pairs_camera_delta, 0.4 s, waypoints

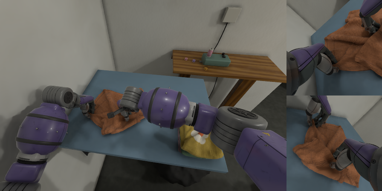R -86 104 612, 5 75 66, -44 -57 69, 8, tips 15 32 124, 21 55 126, 4 56 126, -13 57 122. L -263 89 628, -6 77 64, -17 62 -76, 13, tips 15 -32 124, 21 -60 125, 4 -59 125, -12 -54 122. Base. Head 8 48. Camera 544, 0 -67 -74

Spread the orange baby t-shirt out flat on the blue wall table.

R: position x=+2 y=+2 z=-2 rotation rx=+0.5 ry=+0.0 rz=+0.0 grip=-8 thumb thumb_x=-1 thumb_y=+8 thumb_z=+0 index index_x=+0 index_y=-9 index_z=-2 middle middle_x=+0 middle_y=-10 middle_z=+0 ring ring_x=+0 ring_y=-8 ring_z=+0 | L: position x=-1 y=+3 z=+1 rotation rx=-1.1 ry=+0.0 rz=+0.0 grip=-13 thumb thumb_x=+0 thumb_y=-7 thumb_z=+0 index index_x=+0 index_y=+5 index_z=+0 middle middle_x=+0 middle_y=+8 middle_z=+0 ring ring_x=+0 ring_y=+7 ring_z=+0 | base forward=+0 left=+0 turn_left=+0.0
